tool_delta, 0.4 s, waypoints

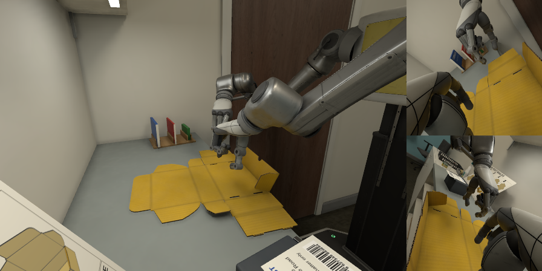R 68 248 697, -7 97 -24, -24 -25 -94, 40, tips 13 12 129, 16 89 131, 6 47 80, -11 43 71. L 57 256 520, -19 98 7, 52 16 -84, 29, tips 14 -19 123, 17 -82 124, 7 -47 80, -11 -44 72. Base. Camera 343, -1 32 95, 100 2 0

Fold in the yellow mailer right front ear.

R524471502493488533491t501506494i500493493m500500500r500500501 L542509541485506514510t498509506i500493506m499500500r500500499 B500500500
